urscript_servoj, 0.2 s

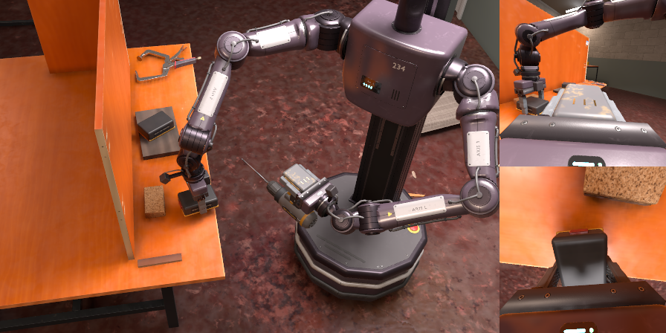R joints 90 40 -123 61 -62 18 -33, 559 -360 60, -6 4 -100, -53 -85 0, 74. L joints 55 33 -96 89 4 48 -126, 406 -117 206, -21 -97 12, -98 21 0, 62. Torso joints 591. Camera 1380 408 1423, -56 -39 -73, -58 81 1
servoj([1.5649, 0.6942, -2.1440, 1.0679, -1.0811, 0.3153, -0.5815]) # right
rq_move(84) # right
servoj([0.9567, 0.5739, -1.6691, 1.5474, 0.0642, 0.8360, -2.1963]) # left
rq_move(111) # left
set_torso([0.591])

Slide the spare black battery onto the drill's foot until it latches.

servoj([1.6653, 0.7508, -2.1265, 1.2186, -1.1542, 0.2818, -0.4591]) # right
rq_move(107) # right
servoj([0.9577, 0.5762, -1.6689, 1.5521, 0.0652, 0.8342, -2.1956]) # left
rq_move(135) # left
